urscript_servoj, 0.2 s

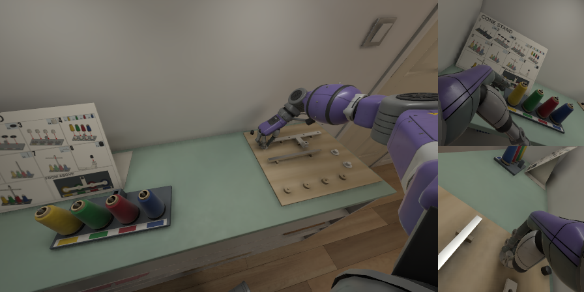R joints 95 71 -87 63 132 -69 -97, 467 -441 27, 0 0 -100, 27 96 0, 7, tips 15 32 124, 25 52 126, 6 56 126, -10 40 61. L joints 136 120 -119 104 146 -56 -15, 336 394 176, 6 -86 -50, -100 -7 0, 96, tips 15 12 123, 21 -106 124, 4 -106 125, -13 -107 122. Torso joints 409. Base. Head -29 46. Camera 164 -39 491, 61 -34 -72, -48 -87 0
servoj([1.6498, 1.2367, -1.5198, 1.0993, 2.2999, -1.2083, -1.6967]) # right
rq_move(236) # right
set_thumb([0.015, 0.032, 0.124]) # right
set_index([0.025, 0.052, 0.126]) # right
set_middle([0.006, 0.056, 0.126]) # right
set_ring([-0.010, 0.040, 0.061]) # right
servoj([2.3799, 2.0872, -2.0787, 1.8206, 2.5538, -0.9707, -0.2678]) # left
rq_move(0) # left
set_thumb([0.015, 0.012, 0.123]) # left
set_index([0.021, -0.106, 0.124]) # left
set_middle([0.004, -0.106, 0.125]) # left
set_ring([-0.013, -0.107, 0.122]) # left
set_torso([0.409])
set_base([0.000, 0.000, 0.0000])
set_head([-0.5056, 0.7998])

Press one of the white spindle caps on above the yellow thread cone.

servoj([1.6820, 1.2559, -1.5067, 1.1361, 2.2768, -1.2365, -1.6465]) # right
rq_move(255) # right
set_thumb([0.016, 0.042, 0.122]) # right
set_index([0.023, 0.047, 0.125]) # right
set_middle([0.006, 0.052, 0.124]) # right
set_ring([-0.010, 0.040, 0.060]) # right
set_base([0.000, 0.000, -0.0002])
set_head([-0.5031, 0.7993])
